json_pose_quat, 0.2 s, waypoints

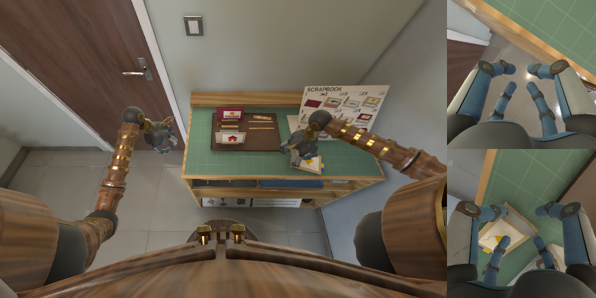R 516 -388 43, 0 -1 -100, 95 -31 0, 88, tips 0 -53 179, 50 0 178, 0 55 179, -50 0 178. L 612 280 34, 14 -25 -96, -29 -94 20, 40, tips 0 30 179, 30 0 179, 0 -29 179, -30 0 179. Base. Camera 102 -3 849, 50 -1 -87, -3 -100 0
{"right": {"position": [0.516, -0.388, 0.043], "rotation": [0.003, 0.810, 0.587, -0.003], "gripper": 0.088, "thumb": [0.000, -0.053, 0.179], "index": [0.050, 0.000, 0.178], "middle": [0.000, 0.055, 0.179], "ring": [-0.050, 0.000, 0.178]}, "left": {"position": [0.612, 0.280, 0.034], "rotation": [0.114, 0.980, -0.139, 0.086], "gripper": 0.040, "thumb": [0.000, 0.030, 0.179], "index": [0.030, 0.000, 0.179], "middle": [0.000, -0.029, 0.179], "ring": [-0.030, 0.000, 0.179]}, "base": [0.000, 0.000, 0.000]}

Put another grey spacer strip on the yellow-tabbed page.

{"right": {"position": [0.516, -0.387, 0.039], "gripper": 0.073, "thumb": [0.000, -0.049, 0.178], "middle": [0.000, 0.049, 0.178], "ring": [-0.049, 0.000, 0.178]}, "left": {"position": [0.613, 0.280, 0.034], "rotation": [0.115, 0.980, -0.139, 0.087], "middle": [0.000, -0.030, 0.179]}}
